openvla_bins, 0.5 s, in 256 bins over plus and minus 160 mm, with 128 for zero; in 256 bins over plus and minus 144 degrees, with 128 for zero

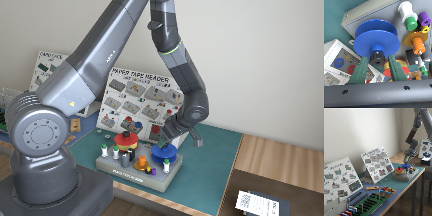R 11 124 959, -42 57 71, -70 29 -65, 39. Base. Camera 1389, 4 -90 -43

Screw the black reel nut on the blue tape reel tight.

127 130 129 121 102 88 91 128 128 128
